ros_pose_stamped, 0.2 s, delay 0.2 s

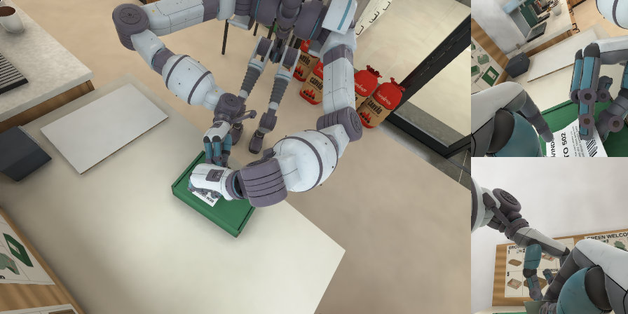R 843 -2 113, 78 43 -45, 61 -38 70, 0, tips 22 49 152, 25 65 155, 9 56 79. L 916 -14 108, 0 -2 -100, -1 100 -2, 12, tips 21 -35 153, 23 -81 155, 9 -54 93. Base. Camera 1159 53 740, -52 -4 -85, -33 93 16
right_pose: {position: {x: 0.8425, y: -0.0023, z: 0.1129}, orientation: {x: 0.651, y: 0.548, z: 0.514, w: 0.104}}
right_gripper: {position: 0.0000}
right_thumb: {thumb_x: 0.0224, thumb_y: 0.0494, thumb_z: 0.1522}
right_index: {index_x: 0.0249, index_y: 0.0654, index_z: 0.1550}
right_middle: {middle_x: 0.0086, middle_y: 0.0556, middle_z: 0.0785}
left_pose: {position: {x: 0.9162, y: -0.0135, z: 0.1076}, orientation: {x: 0.007, y: -1.000, z: 0.010, w: 0.001}}
left_gripper: {position: 0.0117}
left_thumb: {thumb_x: 0.0211, thumb_y: -0.0355, thumb_z: 0.1534}
left_index: {index_x: 0.0229, index_y: -0.0811, index_z: 0.1553}
left_middle: {middle_x: 0.0087, middle_y: -0.0541, middle_z: 0.0931}
base: {forward: 0.0000, left: 0.0000, turn_left: 0.000}

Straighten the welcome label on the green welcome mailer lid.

right_thumb: {thumb_x: 0.0238, thumb_y: 0.0560, thumb_z: 0.1500}
right_index: {index_x: 0.0257, index_y: 0.0587, index_z: 0.1528}
right_middle: {middle_x: 0.0085, middle_y: 0.0554, middle_z: 0.0792}
left_pose: {position: {x: 0.9181, y: -0.0163, z: 0.0951}, orientation: {x: 0.007, y: -1.000, z: 0.010, w: 0.001}}
left_gripper: {position: 0.0119}
left_thumb: {thumb_x: 0.0213, thumb_y: -0.0348, thumb_z: 0.1534}
left_index: {index_x: 0.0227, index_y: -0.0817, index_z: 0.1553}
left_middle: {middle_x: 0.0087, middle_y: -0.0540, middle_z: 0.0932}
base: {forward: -0.0001, left: 0.0000, turn_left: 0.000}
